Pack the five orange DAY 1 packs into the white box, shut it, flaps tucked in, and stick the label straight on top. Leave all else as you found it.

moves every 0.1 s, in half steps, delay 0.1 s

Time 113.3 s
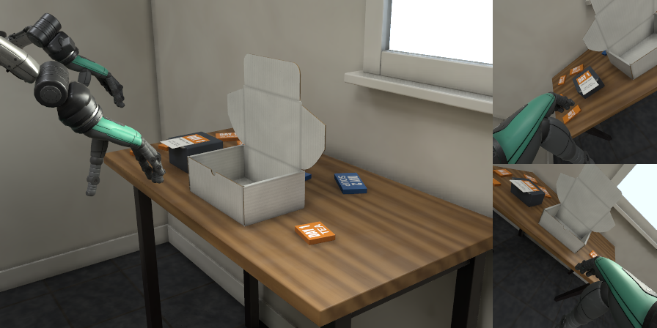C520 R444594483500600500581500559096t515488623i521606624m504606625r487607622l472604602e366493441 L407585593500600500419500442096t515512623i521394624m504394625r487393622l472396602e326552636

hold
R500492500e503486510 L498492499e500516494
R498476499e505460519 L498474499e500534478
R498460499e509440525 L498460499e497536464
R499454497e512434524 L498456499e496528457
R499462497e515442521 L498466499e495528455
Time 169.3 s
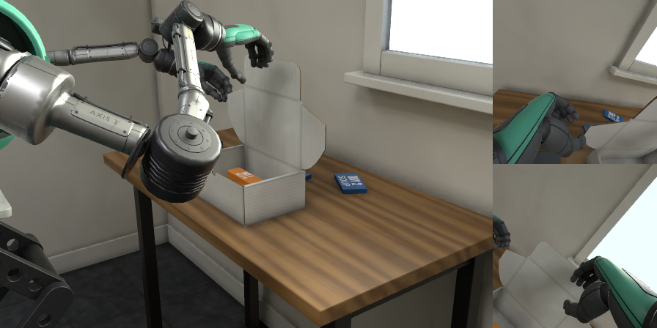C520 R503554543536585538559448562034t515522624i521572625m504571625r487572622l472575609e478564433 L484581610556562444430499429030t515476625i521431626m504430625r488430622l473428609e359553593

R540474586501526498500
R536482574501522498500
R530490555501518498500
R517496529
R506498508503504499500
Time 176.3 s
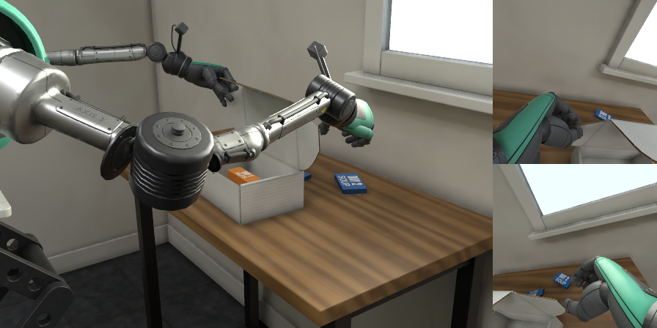C520 R545581518472562573593499536030t515524624i521569625m504569625r487570621l473572609e477559412 L491581598556562444429500429000t515462625i521449625m504446624r488443621l472449609e363553592

R467502522499512502500t500505499i500498500m500499500r500496500l499495500
R464500532502510501500t500502500i500499500r500499500l500498500
R471500534t500504500i500496500m500496500r500496500l500495500e504498508
R477500536i500496500r500496500l500495500
R483500532t500503500m500496500
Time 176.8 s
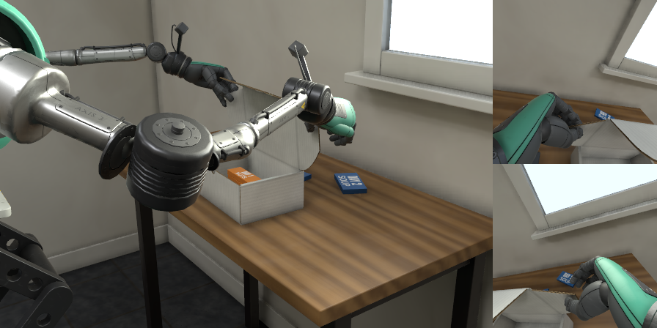C520 R538582525476561575595500530024t515528624i521567625m504567625r487566621l472568609e477559411 L491581598556562444429500429000t515462625i521449625m504446624r488443621l472449609e363553592

R488500521t500504500i500496500m500496500r500496500l500495500
Ri500496500m500496500r500496500l500495500
Rt500499500i500496500m500496500r500496500l500495500
R499500497498502499500t500497500i500496500m500496500r500496500l500495500 L501500498500498500500
R491500495498516499500i500496500m500496500r500496500l500495500 L504502499500490500500
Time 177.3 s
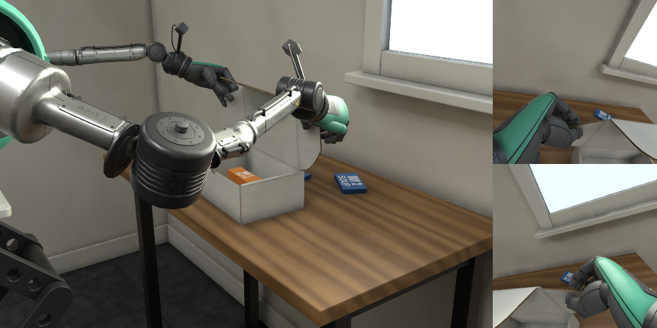C520 R536582529476561575595500530016t515530624i521561625m504561625r487560621l472560609e478560413 L491581598556562444429500429000t515462625i521449625m504446624r488444621l472449609e363553592

R482502492500532500500i500496500m500496500r500496500l500495500 L504502499502480501500
R475502491500538500500i500496500m500496500r500496500l500496500 L497504490501470503500
R475498493500540500500i500495500m500496500r500501500l500497500 L489504482499464502500
R472498496500540500500i500495500m500496500 L485504476500462500500
R470500500502540501500i500495500m500496500 L484504473500460500500
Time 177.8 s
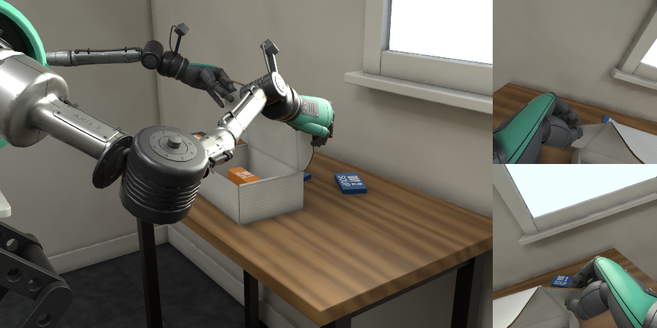C520 R531582527499562578600500502012t515528624i521555625m504555625r487558622l472554609e475563410 L490581597566562459447500415000t514462625i521450625m504446625r488442622l472449609e361553593

R466500505502540501500t500502500i500498500m500498500 L487502470500458500500
R465502509501540503500t500507499i500498499m500500499 L490502467499458497500
R465502515501538503500t501511498i500497498m500499499r500498499e496528549 L494500462499460497500
R463502521502538501500t501512497i500496498m500497498l503498499e494526559 L499500461499462497500
R463502527504538499500e492528571 L504500459499462497500
